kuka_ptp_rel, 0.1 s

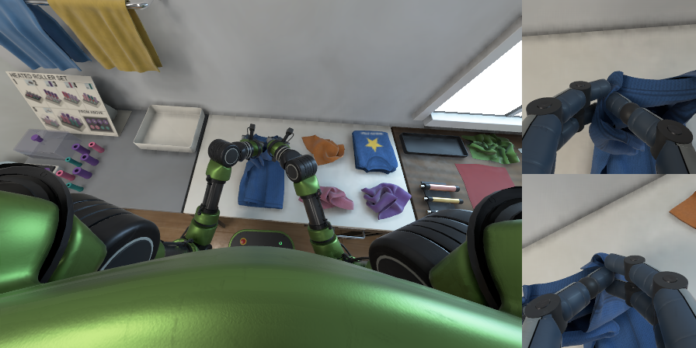R joints -24 -13 130 19 -49 114, 520 -46 985, 76 -1 -65, -25 -93 -27, 0, tips 0 -4 144, 12 5 148, -12 2 144. L joints -18 -8 131 28 -76 85, 521 57 984, 75 -1 -66, -13 -98 -13, 0, tips 0 5 145, 12 -8 148, -12 -10 145. Torso joints 617. Base. Head 3 66. Camera 91 3 1600, 41 2 -91, 5 -100 0

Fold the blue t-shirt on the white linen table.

R: PTP_REL {A1 -0.48, A2 -0.39, A3 0.61, A4 -0.72, A5 0.07, A6 0.50}
L: PTP_REL {A1 -0.20, A2 -0.29, A3 0.63, A4 -0.19, A5 -0.24, A6 0.32}
